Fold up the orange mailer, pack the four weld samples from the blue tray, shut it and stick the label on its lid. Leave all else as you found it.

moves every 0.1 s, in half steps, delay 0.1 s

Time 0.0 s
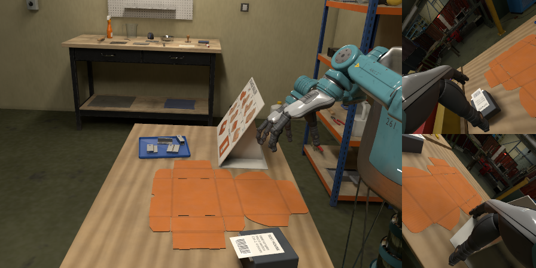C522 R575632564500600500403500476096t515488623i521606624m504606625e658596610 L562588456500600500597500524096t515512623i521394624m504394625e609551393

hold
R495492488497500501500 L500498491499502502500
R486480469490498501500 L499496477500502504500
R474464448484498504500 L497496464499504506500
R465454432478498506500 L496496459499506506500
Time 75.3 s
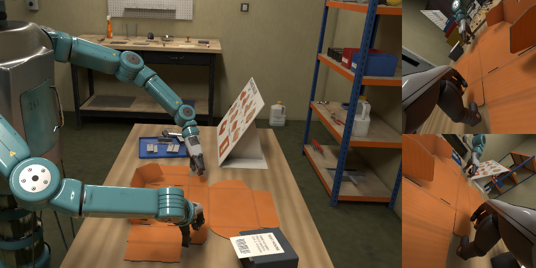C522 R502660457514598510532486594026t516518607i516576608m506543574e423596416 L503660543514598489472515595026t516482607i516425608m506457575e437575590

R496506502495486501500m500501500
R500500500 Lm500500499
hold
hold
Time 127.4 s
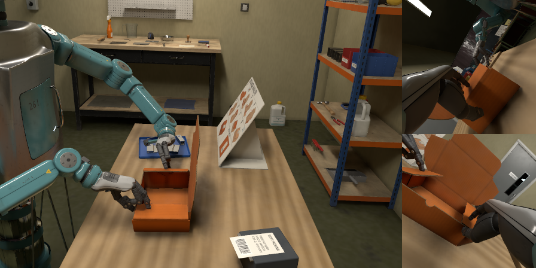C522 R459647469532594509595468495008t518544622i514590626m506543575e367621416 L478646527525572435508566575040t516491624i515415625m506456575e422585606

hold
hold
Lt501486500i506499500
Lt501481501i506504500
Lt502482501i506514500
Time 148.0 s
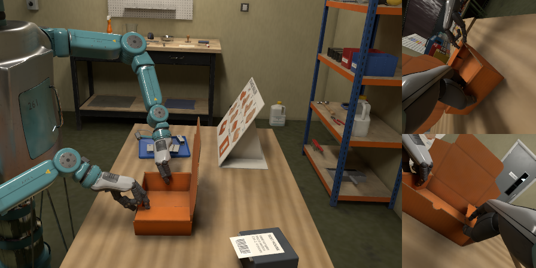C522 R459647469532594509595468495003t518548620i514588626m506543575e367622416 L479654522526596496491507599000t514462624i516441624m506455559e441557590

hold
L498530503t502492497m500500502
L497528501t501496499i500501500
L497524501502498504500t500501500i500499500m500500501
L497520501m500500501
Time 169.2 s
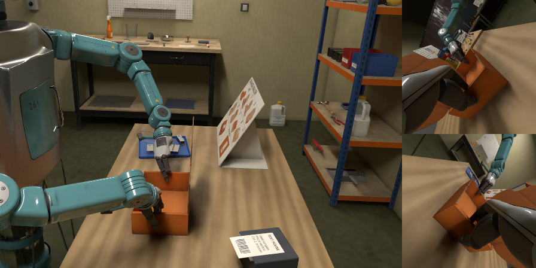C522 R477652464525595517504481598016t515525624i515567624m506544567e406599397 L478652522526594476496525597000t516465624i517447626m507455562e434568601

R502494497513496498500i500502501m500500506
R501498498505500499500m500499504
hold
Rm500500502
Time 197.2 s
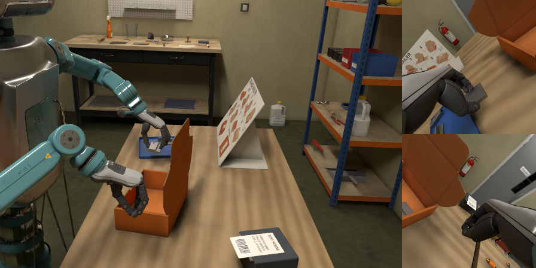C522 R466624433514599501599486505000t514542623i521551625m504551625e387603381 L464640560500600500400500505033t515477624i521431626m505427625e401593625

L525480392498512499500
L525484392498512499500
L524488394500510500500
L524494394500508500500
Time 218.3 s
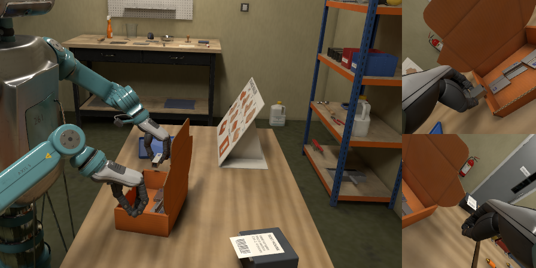C522 R466624433514599501599486504000t514542624i522552625m504551625e387603381 L469637522500600500401500513014t515468624i523440626m504438625e424607594

L484502387498506499500e533518401
L484504387500506500500e527514400
L485514404500506500500e516512415
L490534432e501514445
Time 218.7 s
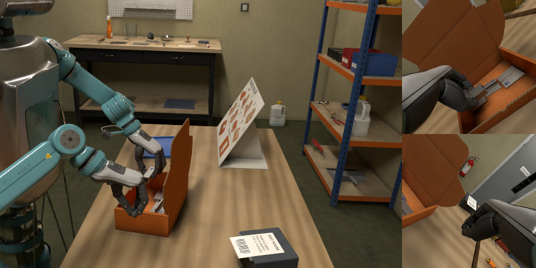C522 R466624433514599501599486504000t514542624i522552625m504551625e387603381 L465639499500600500402500517014t515468624i523440626m504438625e429610574

L494558462498502499500t506471488
L497576485
L499572497
L502554501
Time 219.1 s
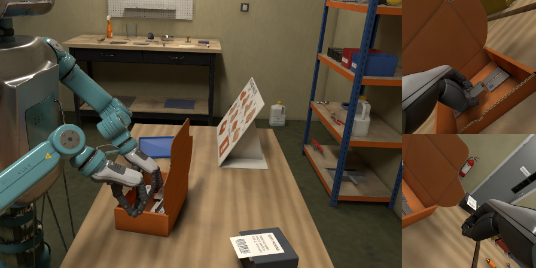C522 R466624433514599501599486505000t514542624i522552625m504551625e387603381 L464652494500600500402500518014t517468624i523439626m504439625e426615570

L500536500
L500524500
L499514502
hold
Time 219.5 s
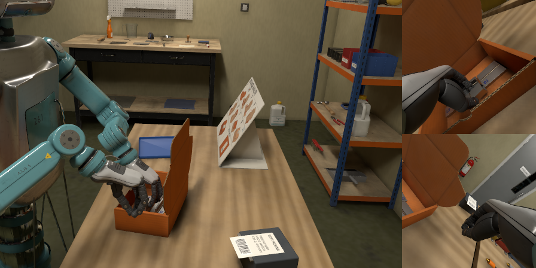C522 R466624433514599501599486505000t514542624i522552625m504551625e387603381 L465658494501600499402501518014t517468624i523440626m504439625e424617571

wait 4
Lt502484495i498511496m500505498
Lt501500500i500501500m500501500
Lt500501500i500499500m500499500
Lt500501500i501498500m500498500
L500504500502500501500t500501500i500498500m500497500
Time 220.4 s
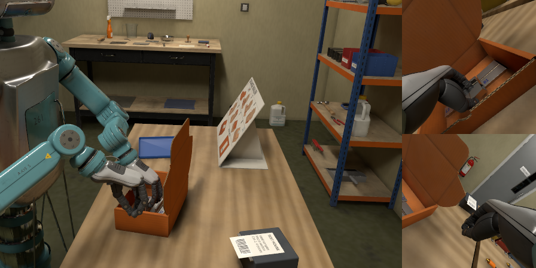C522 R466624433514599501599486505000t514542624i522552625m504551625e387603381 L465658494501600499402501518018t517470625i523437626m504437625e424617571

L500502500t500502500i500498500m500497500
Lt499507500i499492500m500493500
Lt499506500i499494500m500493500
Lt499504500m500493500
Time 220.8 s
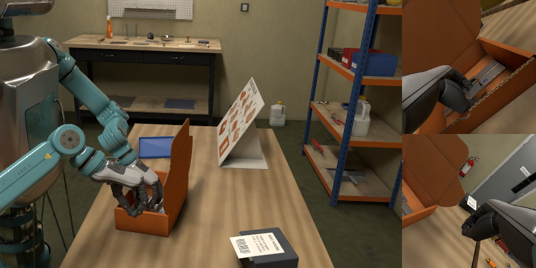C522 R466624433514599501599486505000t514542624i522552625m504551625e387603381 L464658494500600500402500518029t516476625i522431626m504432625e424617571

Li499499499
Lt499500499m500497500
Lt499499500
Rt501503499
L503498499
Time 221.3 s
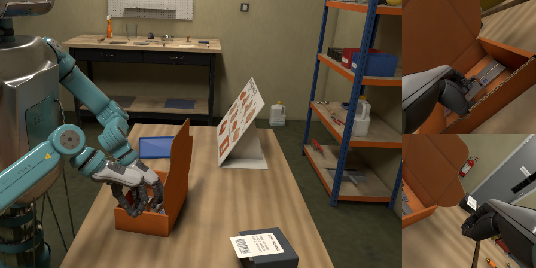C522 R466624433514599501599486505000t514542624i522552625m504551625e387603381 L464658494500600500402500518032t515476625i521430625m504428625e424617571

L505492499
L507486499m500500501
L510476499
L512462500m500503500e519482499
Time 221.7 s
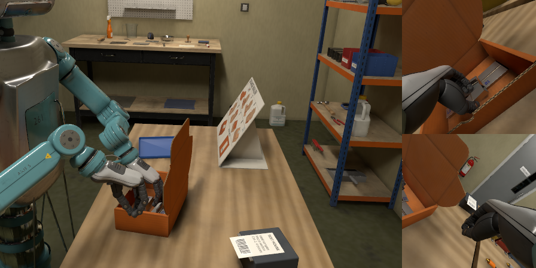C522 R466624433514599501599486505000t514542624i522552625m504551625e387603381 L466655494500600500402500518032t515476625i521430625m504428626e425616570

L517442503e526474499
L523426504e529470498
L522424515500502500500e527470509
L518434538499506497500
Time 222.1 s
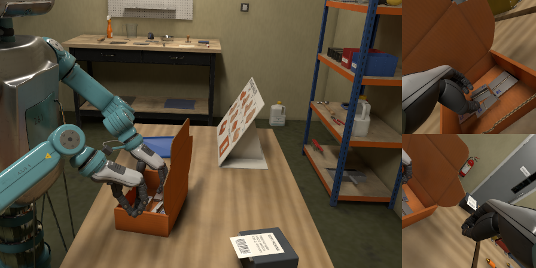C522 R466624433514599501599486505000t514542624i522552625m504551625e387603381 L470641495500600499402501519031t515476625i521430625m504430625e430610571

L514452565500508496500
L509466586499512495500
L503474596497514494500
L503476600497514494500
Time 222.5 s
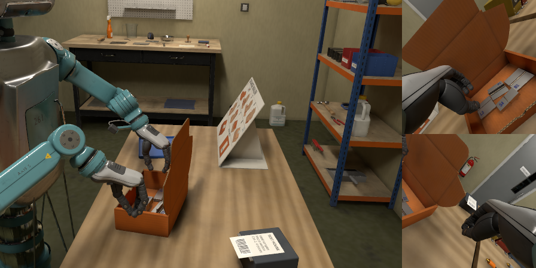C522 R466624433514599501599486505000t514542624i522552625m504551625e387603381 L472633512505600498404505527031t515476625i521430625m504430625e428606588

L503476600499512495500e460464606
L504476599499512493500e455456603
L504476599499514493500
L503476600499514495500
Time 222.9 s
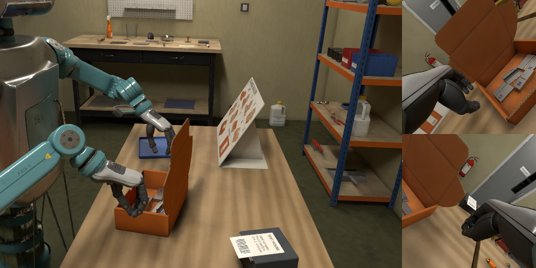C522 R466624433514599501599486505000t514542624i522552625m504551625e387603381 L473628533510599496407511536031t515476625i521430625m504430625e418598610

Rt501502499 L503478592499512495500
L503482575498510496500
L504488550498506496500
L502496524
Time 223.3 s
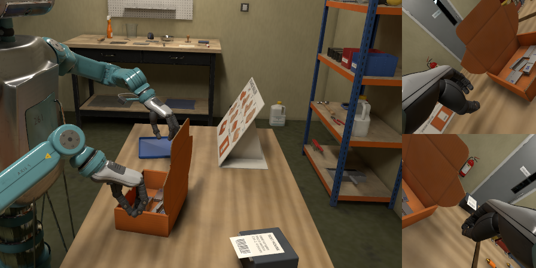C522 R466624433514599501599486505000t514542623i522552625m504551625e387603381 L474624549513599494411514543031t515476625i521430625m504430625e407588624

hold
hold
hold
B496500500
B485500500
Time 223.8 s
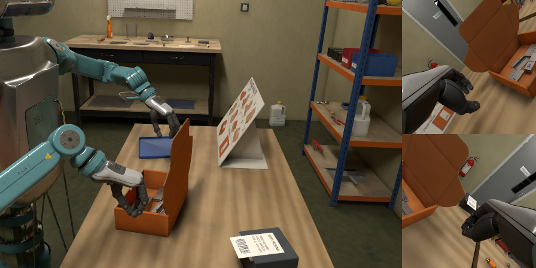C522 R466624433514599501599486505000t514542623i522551625m504551625e386603381 L474624550513599494411515543031t515476625i521430625m504430625e406588624

B473500501
B471500501
B480500501
hold
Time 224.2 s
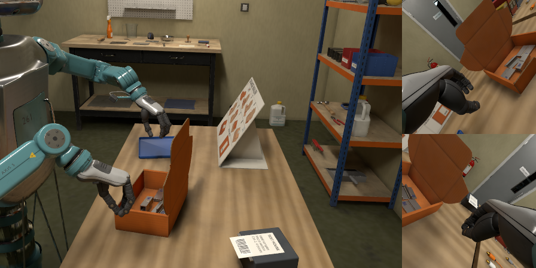C522 R454624433515599501599485505000t514542623i522551625m504551625e376603381 L462623550514599494411515542031t515476625i521430625m504430625e395588625

L507504499
hold
hold
hold
